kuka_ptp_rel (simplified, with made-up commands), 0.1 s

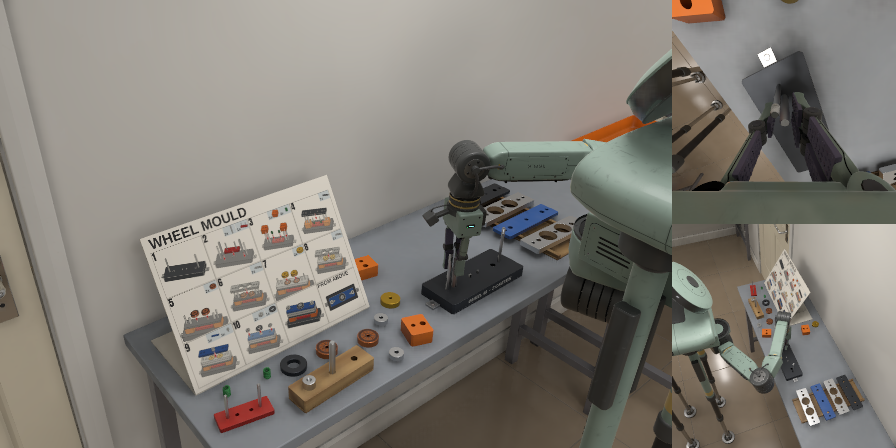R joints 71 100 -78 132 -75 92 -6, 571 -19 84, 0 0 -100, 93 -36 0, 20. Torso joints 618. Base. Camera -231 863 865, 71 -50 -50, -57 -82 0

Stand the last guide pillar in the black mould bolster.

PTP_REL {A1 -0.22, A2 1.08, A3 2.15, A4 -1.05, A5 2.18, A6 1.14, A7 -0.19}
